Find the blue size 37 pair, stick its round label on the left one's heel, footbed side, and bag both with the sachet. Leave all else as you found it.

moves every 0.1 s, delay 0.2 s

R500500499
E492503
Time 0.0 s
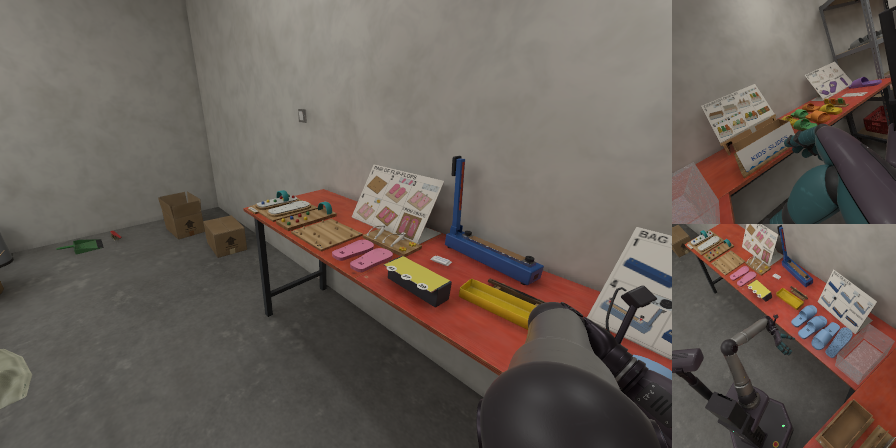C523 R625596303584542467475476406096t515488623i521606624m504606625r487607622l472604602e537552282 E527523

E470511
E439522
R501499498 E406533
E378543
E358550
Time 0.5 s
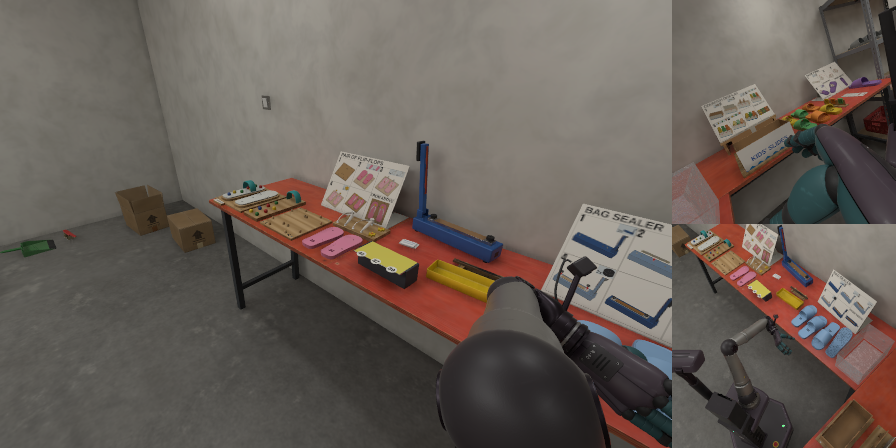C528 R607595328589542485495476403096t515488623i521606624m504606625r487607622l472604602e525550289 E516528

E350553
E354552
E369546
E395537
E429525
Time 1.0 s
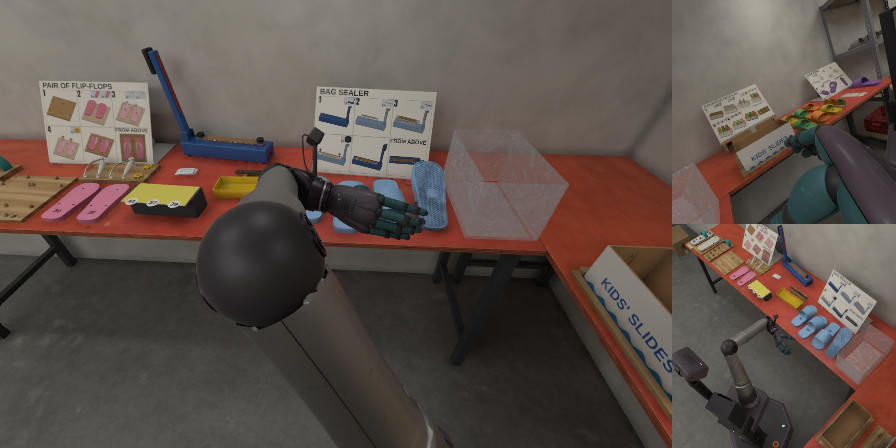C543 R510589377576542550563476426096t515488623i521606624m504606625r487607622l472604602e476545292 E472543

hold
hold
hold
hold
hold
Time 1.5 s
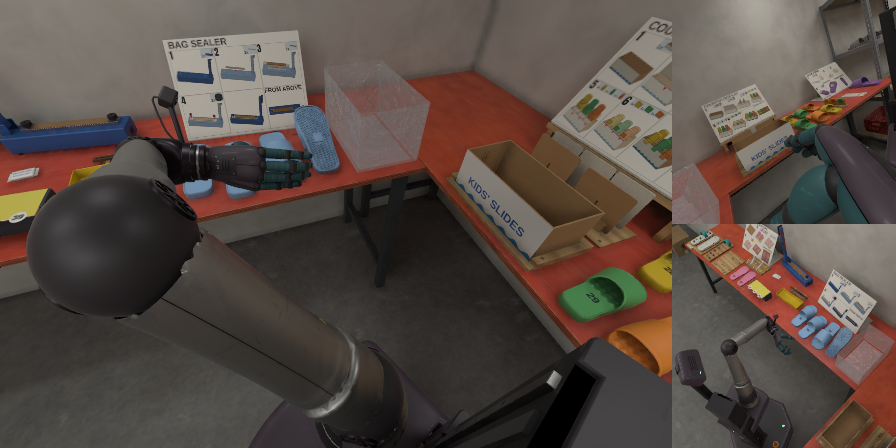C548 R474588376561542567579476444096t515488623i521606624m504606625r487607622l472604602e462543286 E458548

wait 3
Ri501500500r500492501l500499501
Ri502500500m501500500r500462496l502480507
Rm502500500r502438471l505448498
Rm502500500r503448450l507438471
Ri501500500r503476452l505461452
Rl502488464
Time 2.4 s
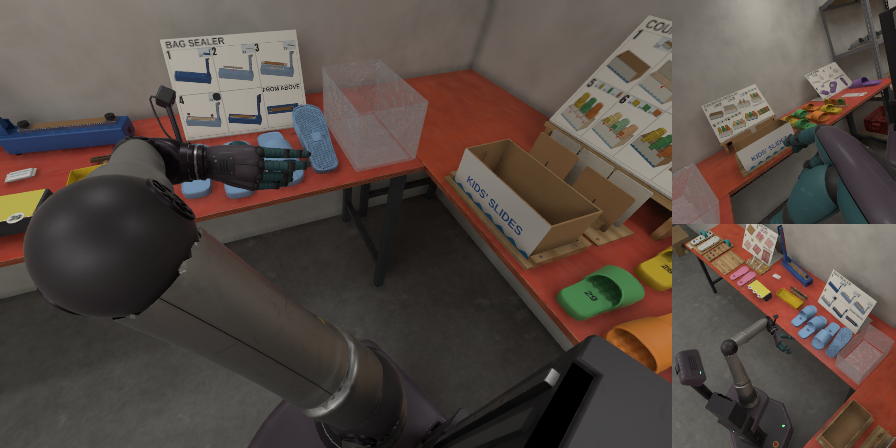C548 R474588376561542567579476444096t515488623i523606624m506606625r489544593l477550599e462543286 E458548

Rl500501484
Rr500500498
R500502499500499501500t500511501i500485501m500488500l500500497
R497506498500497501500t500512501
R492513497500492502500t500514501i500488500m500488500
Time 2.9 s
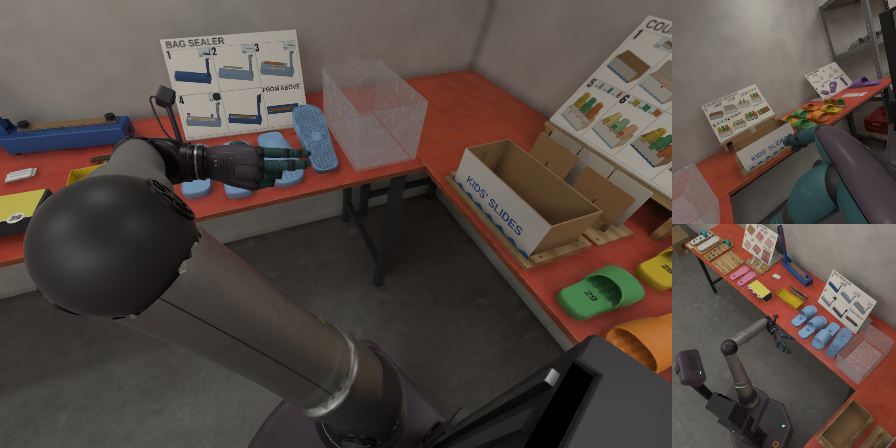C548 R474588376561542567579476444096t515491624i524601625m506603625r490540567l478539561e462543286 E458548

R486522495500486503500t500512500i500489500m500488500
R480533492500479504500t500512500i500488500m500488500
R473544489500473505500t500511500i500495500m500488500
R468553487499468506500t500504500i500496500m500495500
R464557486499465506500t500503500m500496500
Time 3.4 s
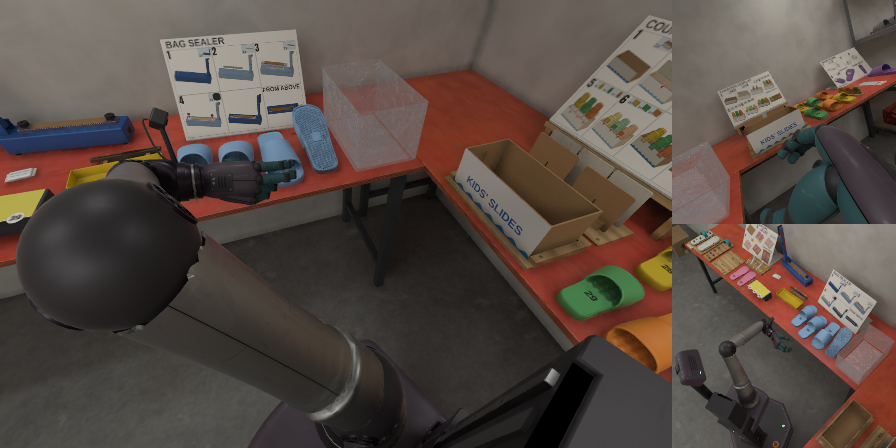C548 R466598374543544579590479462055t515511624i524580626m506582625r490540567l478539560e465541282 E458548

R462559485498464506500i500498500e503499483
R461559485497463506500t501514498i499493499m500492498r500500498l501501498e498502484
R461558485496463505500t500505499i500497499m500497499r500500499l501501500
R461557485495464504500t500498500i500501500m500501500
R460557485494465504500t499494501r500500501l500500501
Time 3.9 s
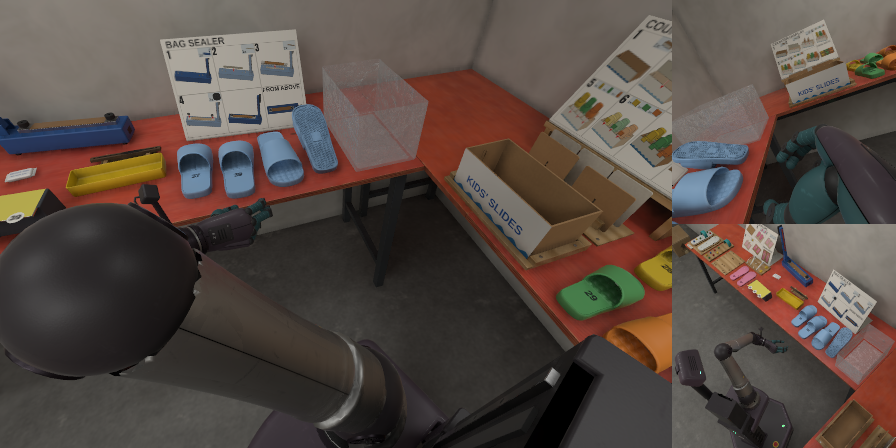C548 R448622369495547588598486513038t516522623i523575625m506575624r490540565l479539559e465541275 E458548

R459557486493466504500
R459557486493468503500
R459556487492470502500
R463552488492474501500e468526494
R468544490492479501500e472524497
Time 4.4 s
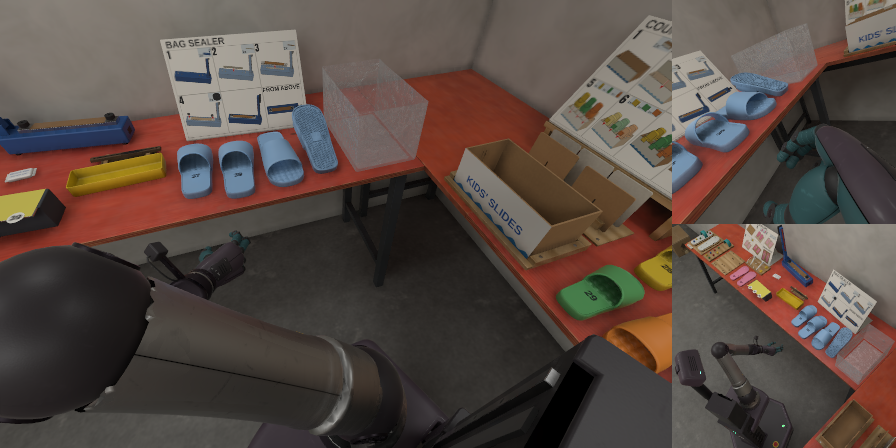C548 R429647363454553571582493558047t515516624i523578625m506578625r490540566l479539560e455548272 E458548

R476534493494484501500e479520499
R483523496495489501500e486514501
R490514498497493501500e492508502
hold
hold
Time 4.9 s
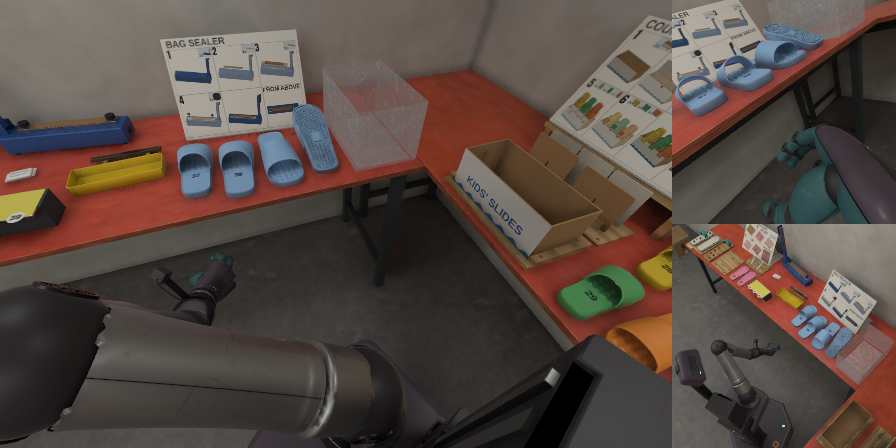C548 R418661359439557554566500575047t515516624i523578625m506578625r490540566l479539560e446556271 E458548

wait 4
R501498500
hold
hold
R502499500
hold
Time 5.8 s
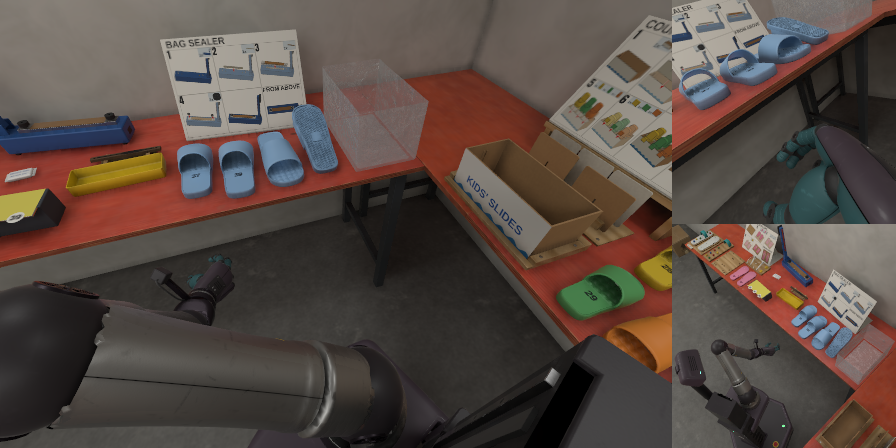C548 R417661359438558553566500576047t515516624i523578625m506578625r490540566l479539560e446556272 E458548

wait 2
R501498500
R501496500e499497500
R501492500e499493500
R501487500e499488500
R501482500e499483500
R501476500e500477500
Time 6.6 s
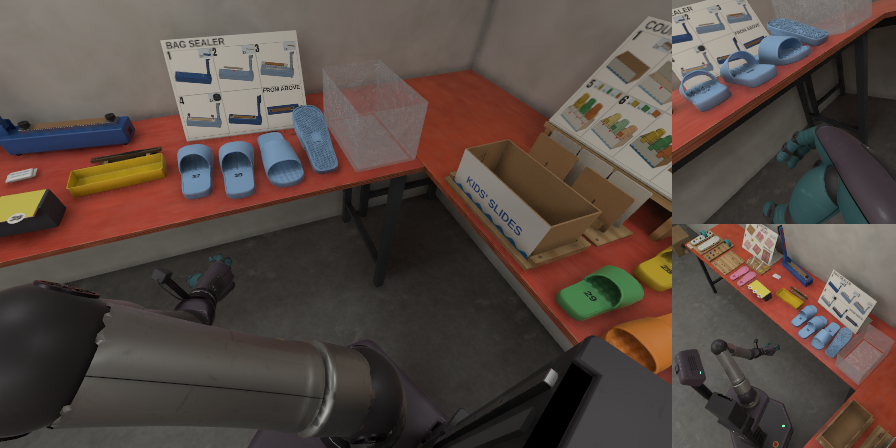C548 R418661359438558553566500576047t515516624i523578625m506578625r490540566l479539560e446556272 E458548

R501472500e501473500
R501468500e504470499
R501468500e504470499
R501469500e503471499
R501471500e501472500
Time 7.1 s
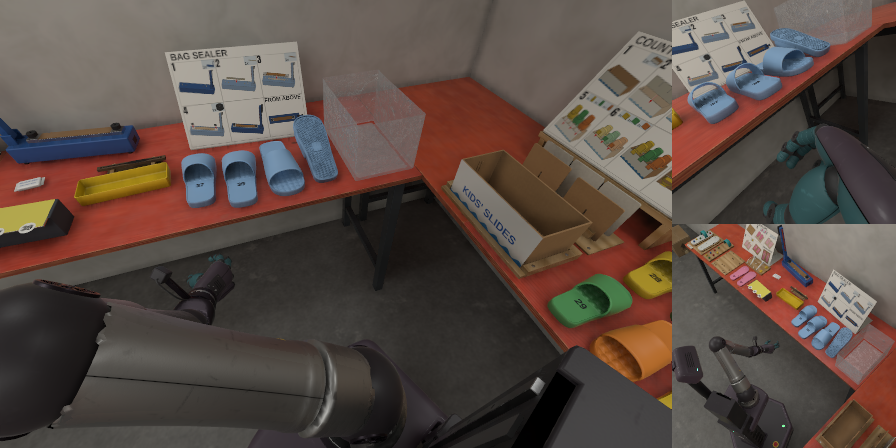C548 R418660359438558553566500576047t515516624i523578625m506578625r490540566l479539560e447554271 E458548

R501472500e500473500
R501472500e500473500
R501473500e499474500
R501473500e499474500
R501474500e498474500
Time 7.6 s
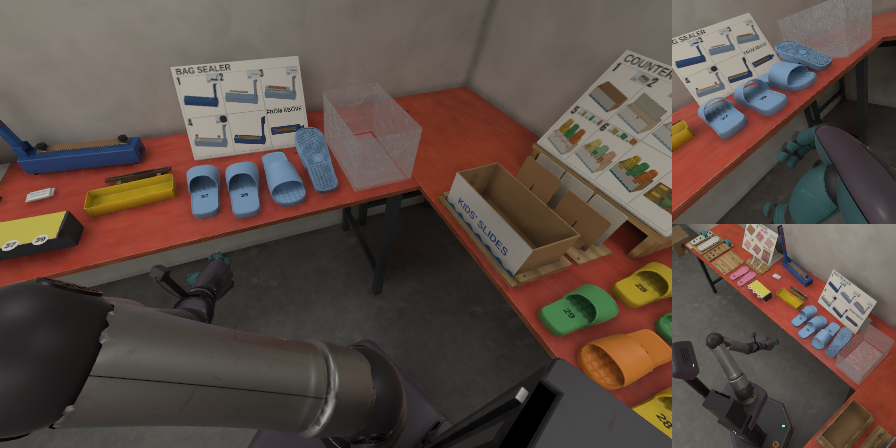C548 R418659359438558553566500576047t515516624i523578625m506578625r490540566l479539560e448554271 E458548

R501472500e499473500
R501471500e500472500
R501471500e500472500
R502471500e500472500
R502472500e499473500
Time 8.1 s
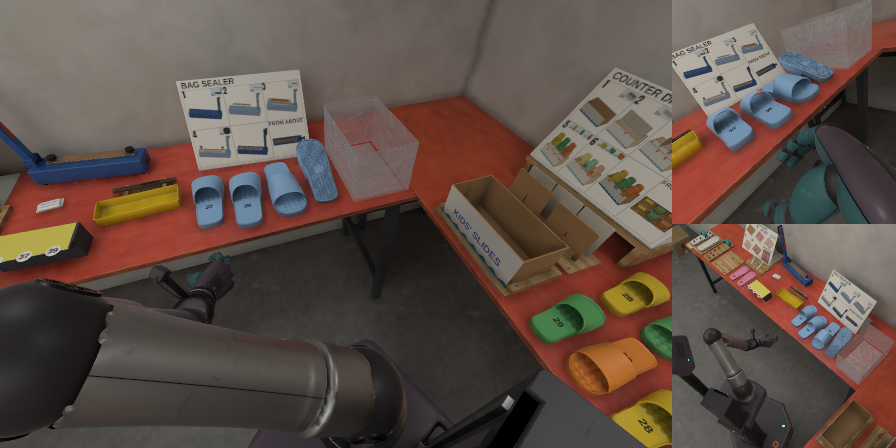C548 R417660359438558553566500576047t515516624i523578625m506578625r490540566l479539560e448554271 E458548

R502472500e500472500
R501473500e499474500
R501472500e500473500
R501471500e501472500
R501472500e500473500
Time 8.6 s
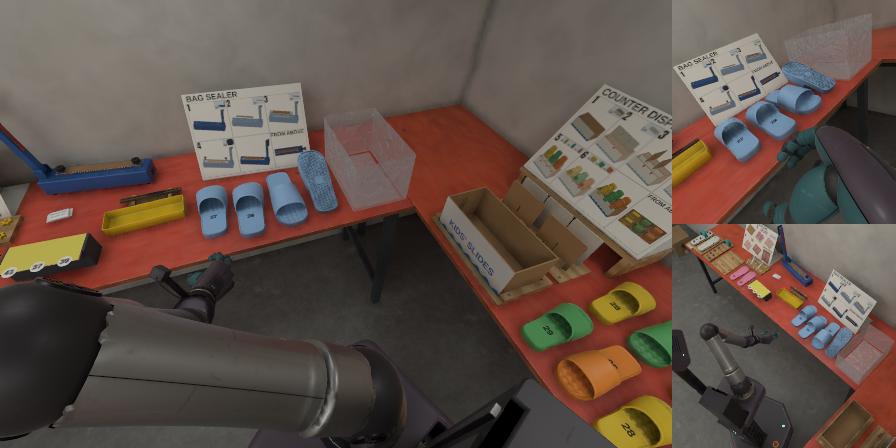C548 R418660359438558553566500576047t515516624i523578625m506578625r490540566l479539560e447554272 E458548

R501473500e500474500
R501475500e498475500
R501473500e499474500
R502472500e500473499
R502472500e500474499
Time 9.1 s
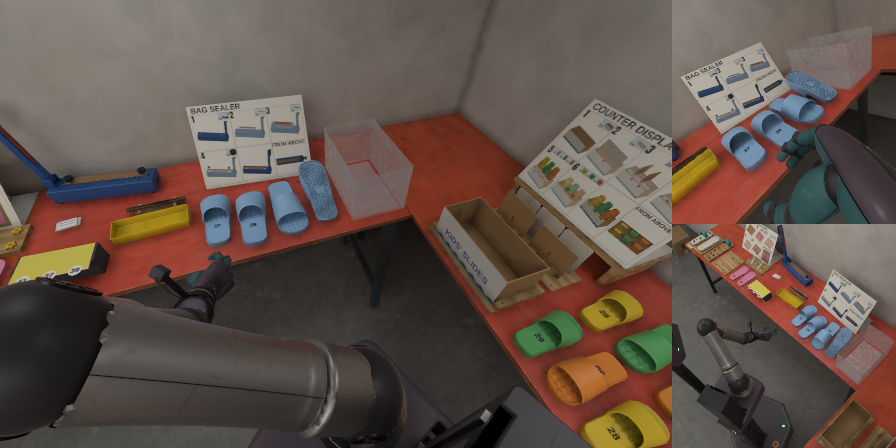C548 R417660359438558553566500576047t515516624i523578625m506578625r490540566l479539560e447554272 E458548

R502472500e500473500
R501472500e500473500
R501473500e499473500
R501474500e498474500
R501476500e496476500
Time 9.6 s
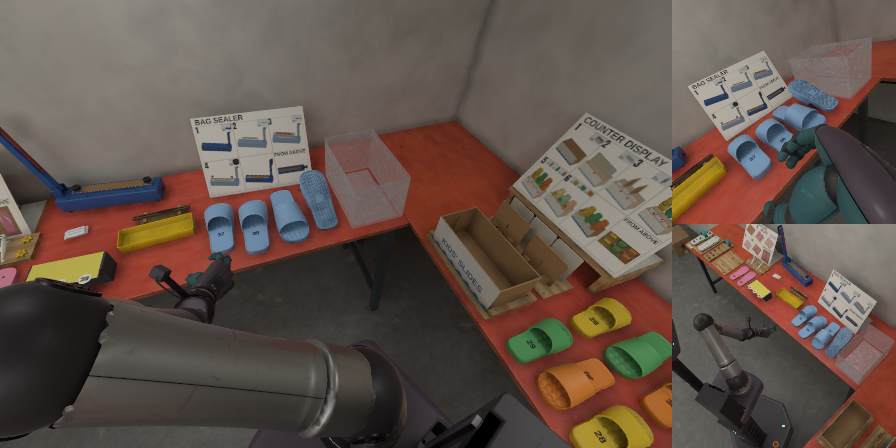C548 R418660359438558553566500576047t515516624i523578625m506578625r490540566l479539560e448554272 E458548

R502479500e495479500
R502484500e496484500
R502490499e498490500
hold
R501497500
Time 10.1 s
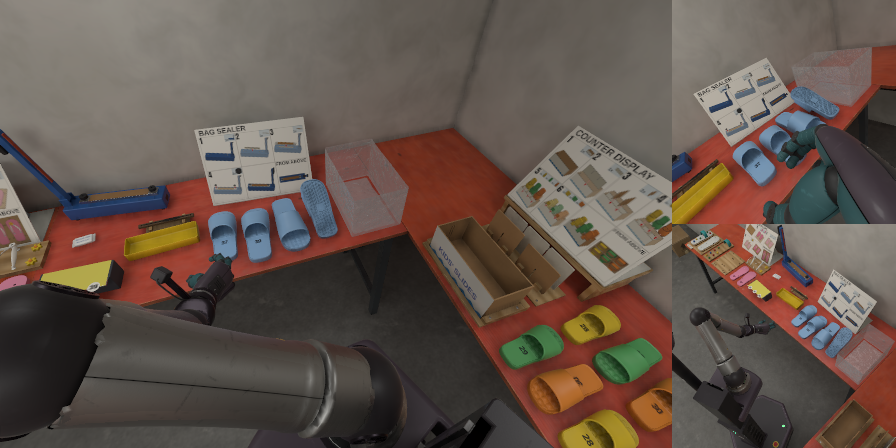C548 R418662359438558553566501575047t515516624i523578625m506578625r490540566l479539560e446556272 E458548

hold
hold
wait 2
B503501498
B511504492
B522507485
